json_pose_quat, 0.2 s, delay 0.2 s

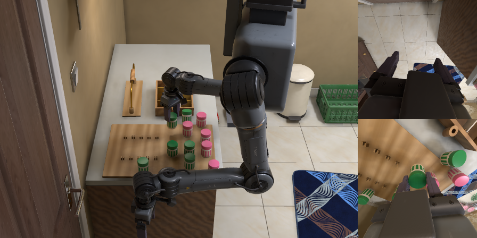R 366 -291 964, 0 0 -100, -52 -85 0, 45. L 310 344 972, 0 0 -100, 0 -100 0, 94. Base. Camera -6 1328 2253, 16 -77 -62, -98 -21 1
{"right": {"position": [0.366, -0.291, 0.964], "rotation": [0.002, -0.962, 0.272, -0.001], "gripper": 0.045}, "left": {"position": [0.310, 0.344, 0.972], "rotation": [0.000, -1.000, 0.000, 0.000], "gripper": 0.094}, "base": [0.000, 0.000, 0.000]}

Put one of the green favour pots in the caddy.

{"right": {"position": [0.369, -0.381, 0.997], "rotation": [0.001, -0.962, 0.273, 0.000], "gripper": 0.041}}
